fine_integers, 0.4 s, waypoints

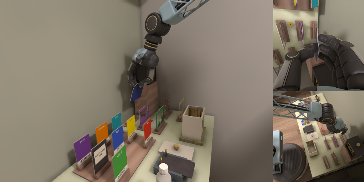R 758 -2 228, 39 5 -92, 91 13 40, 0, tips 0 -11 176, 30 7 177, 0 11 178, -30 9 177. Base. Camera 329 571 386, 59 -76 -27, -80 -60 -6
75793,-204,22805,18623,21376,4341,0,0,-1073,17561,3034,710,17730,0,1057,17801,-3034,884,17734,0,0,0

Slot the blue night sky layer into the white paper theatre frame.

60090,-3039,23445,19743,22711,1975,45,0,-579,17286,3034,603,17701,0,684,17716,-3034,802,17675,-22,0,-2
